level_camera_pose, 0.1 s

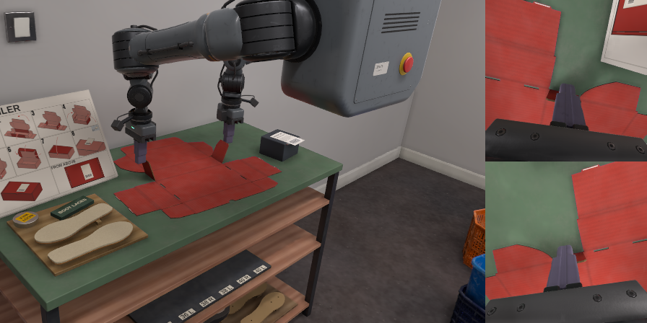R 7 632 1525, 0 100 0, 58 0 -81, 0. L -257 631 1308, 0 100 -1, -68 0 73, 0. Base. Camera 707, 4 42 91, 100 -9 0
R502658631500600500558500419000 L436658577500600499432500573000 B500500500

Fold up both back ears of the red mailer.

R494658625500600500563500423000 L443658583500600500436500577000
